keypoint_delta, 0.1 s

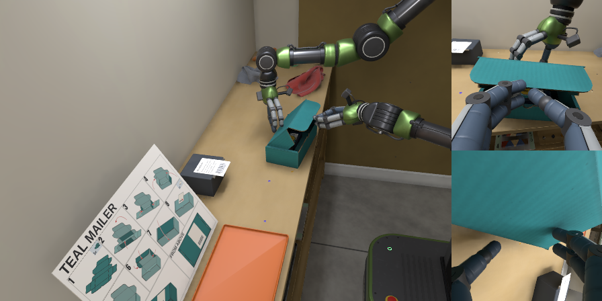R 108 723 1154, 11 72 -69, 10 -70 -71, 69, tips 0 -44 145, 12 42 147, -12 42 146. L 247 670 1090, -84 35 42, 45 0 89, 3, tips 0 11 145, 12 -9 146, -12 -10 147. Base. Camera 1674, -6 58 82, 100 10 0

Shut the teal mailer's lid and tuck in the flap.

R500500500500498497500504503t500500500i500500500m500500500 L496499501503500504498500496t500500500i500500500m500500500 B500500500
